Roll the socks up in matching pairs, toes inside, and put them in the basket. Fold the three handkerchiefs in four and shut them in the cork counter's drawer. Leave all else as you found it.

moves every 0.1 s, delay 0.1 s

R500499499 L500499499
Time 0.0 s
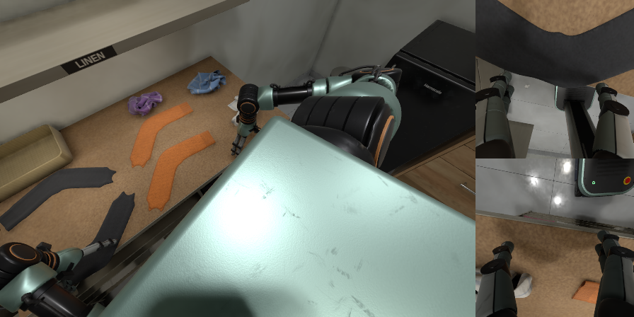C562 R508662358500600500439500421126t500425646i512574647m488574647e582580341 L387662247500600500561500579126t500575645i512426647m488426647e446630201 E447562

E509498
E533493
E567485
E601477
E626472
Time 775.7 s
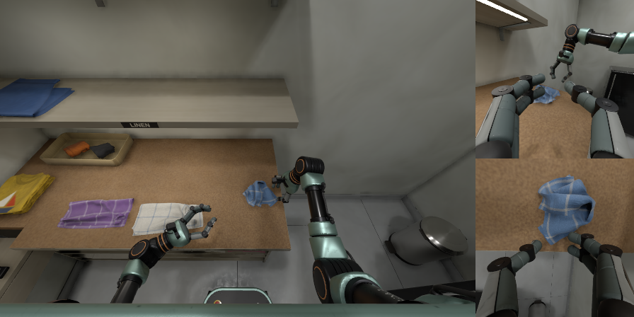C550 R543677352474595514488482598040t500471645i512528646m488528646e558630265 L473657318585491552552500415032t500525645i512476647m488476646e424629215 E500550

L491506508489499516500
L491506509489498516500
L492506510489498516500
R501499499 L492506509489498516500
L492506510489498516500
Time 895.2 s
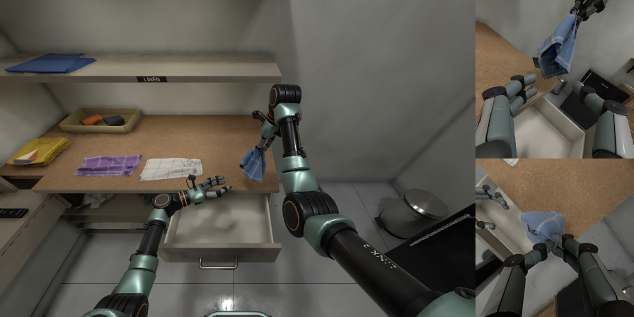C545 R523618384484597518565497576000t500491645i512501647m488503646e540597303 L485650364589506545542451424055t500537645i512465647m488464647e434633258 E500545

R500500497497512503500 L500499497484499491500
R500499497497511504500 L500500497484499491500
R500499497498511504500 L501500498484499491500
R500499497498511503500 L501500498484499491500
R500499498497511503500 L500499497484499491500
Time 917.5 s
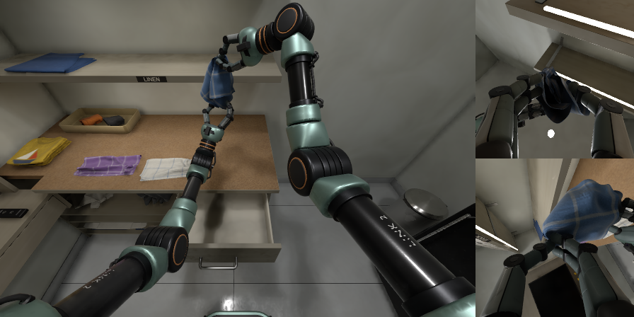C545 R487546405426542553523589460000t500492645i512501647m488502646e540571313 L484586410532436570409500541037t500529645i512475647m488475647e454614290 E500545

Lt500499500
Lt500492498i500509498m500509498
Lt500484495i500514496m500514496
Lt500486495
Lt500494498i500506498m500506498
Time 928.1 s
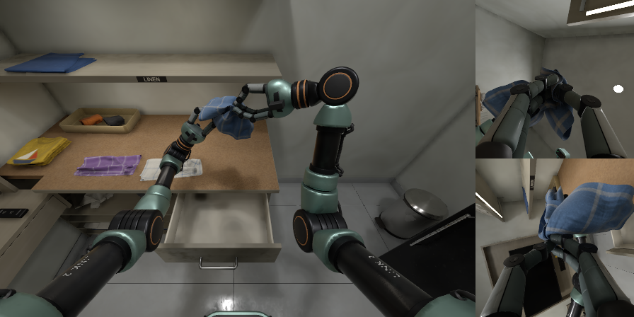C545 R500563363416538538533592481000t500492645i512501647m488503646e547607297 L478579389567429519426434513000t500504646i512497647m488495648e439608298 E500545

R502510489501497499500 L499498492507499505500
R501511491502497500500 L500499492508500505500
R501512492502497500500 L500500492508500506500
R501512492501497500500 L500500492508500506500
R501512492501497499500 L500500491508500506500
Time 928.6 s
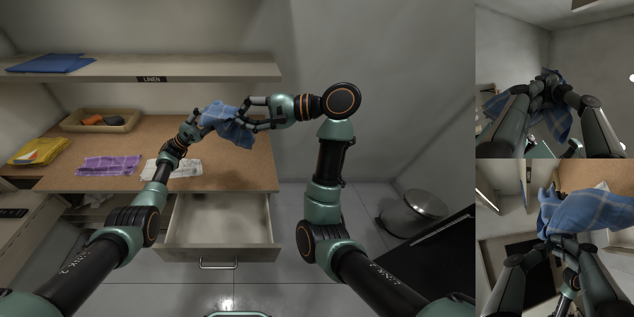C545 R501569359414538534535593486000t500492645i512501647m488503646e549612293 L478580385574433511433426503000t500504646i512498647m488495648e437606300 E500545

R501512492502497499500 L500500491508500505500
R501513491 L499499492508500505500
R501513492501498500500 L500499492507499506500
R501512492502497500500 L500499492507499506500
R501512492502497500500 L500501492508500506500
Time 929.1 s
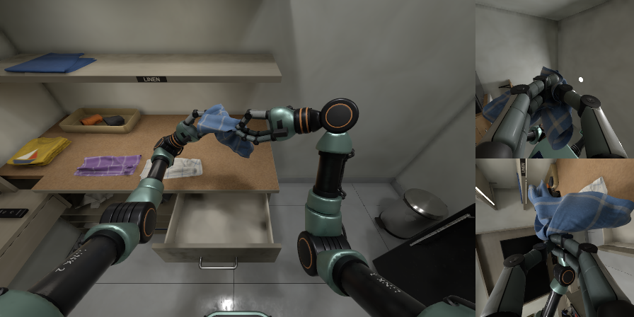C545 R502576355413538531536593489000t500492645i512501647m488503646e550617287 L478580382580440502440420492000t500504646i512498647m488495647e435604301 E500545

R501512492502497499500 L500500492508500505500
R501513492501497499500 L500500492508500505500
R501512491502497500500 L500500491508499506500
R501512492502497500500 L500499491508499506500
R500513494502497500500 L500501492508500506500
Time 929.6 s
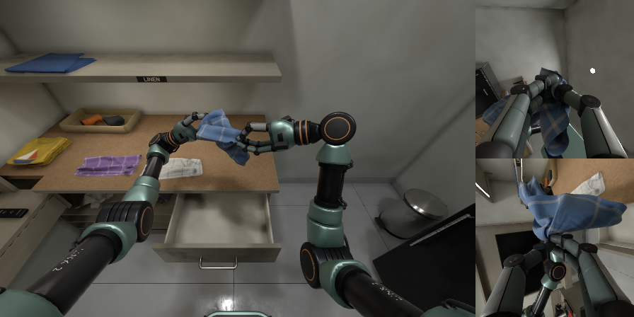C545 R502583351412537528537593494000t500492645i512501647m488503646e551621282 L478581378586449495449416480000t500504646i512498647m488495647e433604301 E500545

R499515496501497499500 L500501493509500506500
R498515498501497499500 L500502493509500506500
R497515498502496499500 L501502493509499506500
R497515498502496500500 L501501493509499507500
R498515498502497500500 L500501492509500507500
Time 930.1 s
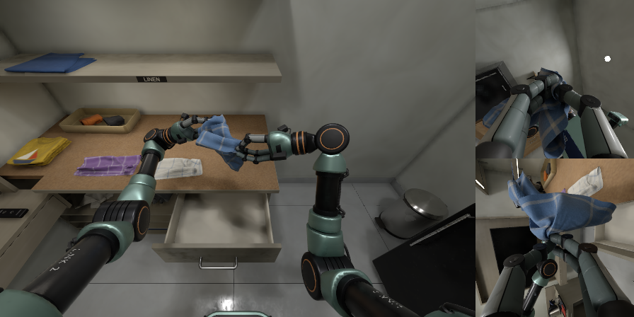C545 R501592349410538523539592500000t500492645i512501647m488503646e551624277 L478583375591461489459416465000t500504646i512498647m488495647e431603301 E500545

R499515498502497500500 L500502492509500506500
R498515498502497499500 L500502493509500506500
R498515497502497499500 L501502493509500507500
R498515497502497500500 L501502493509499507500
R498515498502497500500 L501502492509499506500
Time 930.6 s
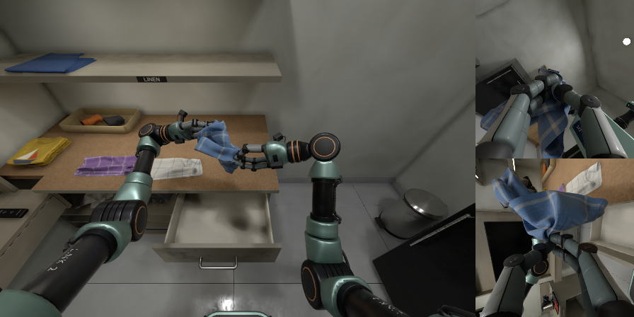C545 R500600349409537520539592505000t500492645i512501647m488503646e550626274 L478585372595473484468418453000t500503645i512498647m488495647e429603301 E500545

R498514498502497499500 L500502493508500506500
R499508498 L500501495505500504500
R500502498500499500500
R500499499 L501499498
hold
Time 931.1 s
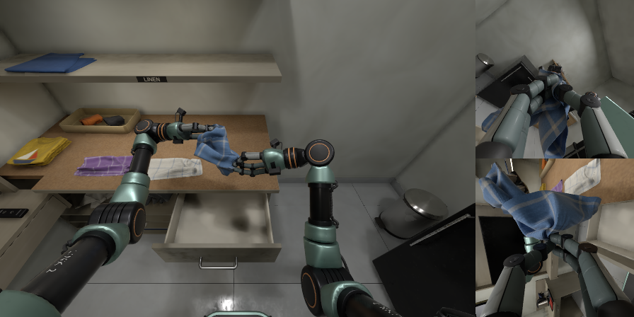C545 R499605348409537517539592508000t500492645i512501647m488503646e550627272 L478586370597482482475421444000t500503645i512498647m488495647e429604301 E500545

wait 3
Rt500512492i500493494m500494495
Rt500491499i500515499m500514500
Rt500476501i500524500m500526501
Rt500472502i500531501m500526502
Rt500481502m500520501
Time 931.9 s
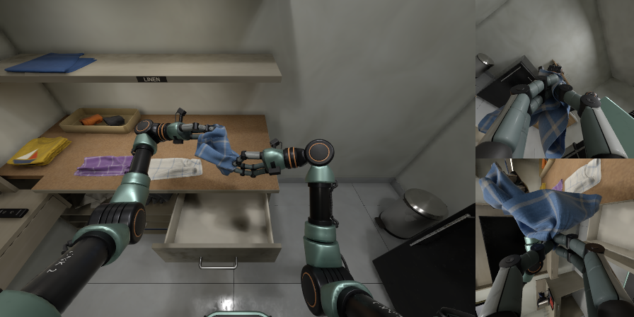C545 R499605348409537517539592508022t500478645i512516646m488519646e550627272 L479586370597482482475421444000t500503645i512498647m488495647e429604300 E500545

Ri500512500
hold
R501500499
hold
hold
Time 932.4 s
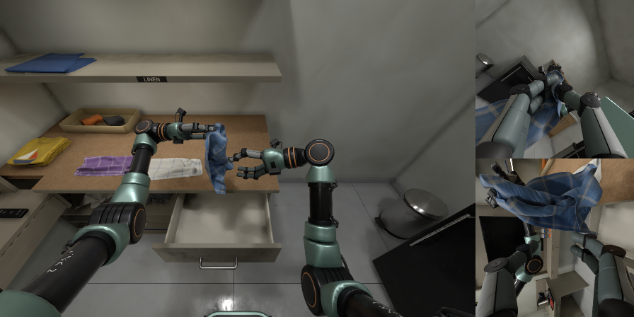C545 R499605348409537517539592508050t500466646i512533647m488533647e550627272 L479586370597482482475421444000t500503645i512498647m488495647e429604300 E500545

R500500498
hold
hold
hold
R500500499
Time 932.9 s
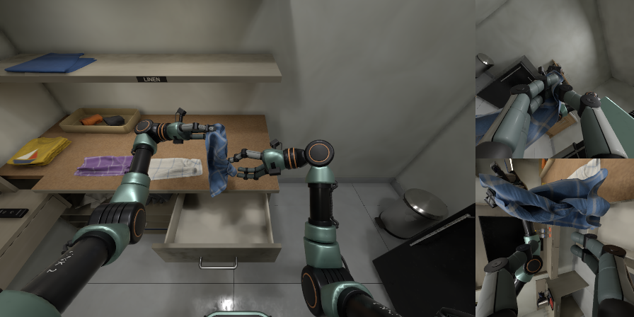C545 R499606348409537517539592508051t500466646i512533647m488533647e550627272 L479586370597482482475421444000t500503645i512498647m488495647e429604301 E500545

hold
hold
hold
hold
hold
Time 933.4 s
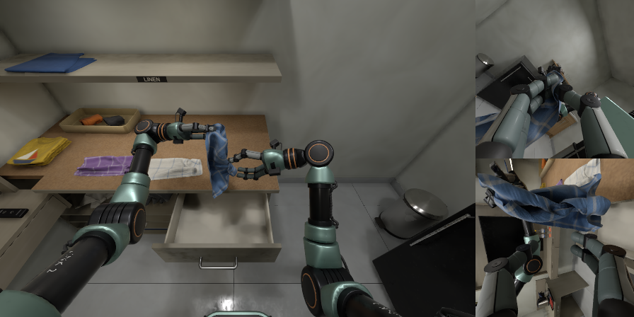C545 R499606348409537517539592508051t500466646i512533647m488533647e550627271 L479586370597482482475421444000t500503645i512498647m488495647e429604300 E500545

hold
hold
hold
hold
hold
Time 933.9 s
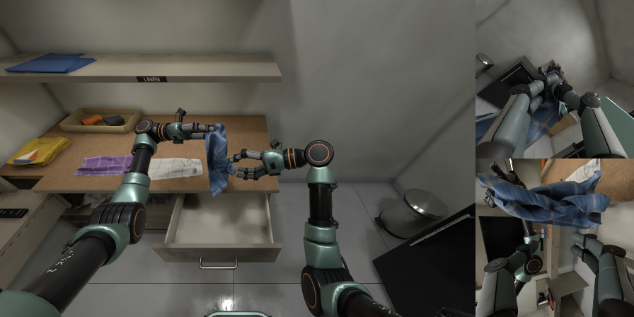C545 R499606348409537517539592508051t500466646i512533647m488533647e550627271 L479586370597482482475421444000t500503645i512498647m488495647e429604300 E500545

hold
hold
hold
hold
hold
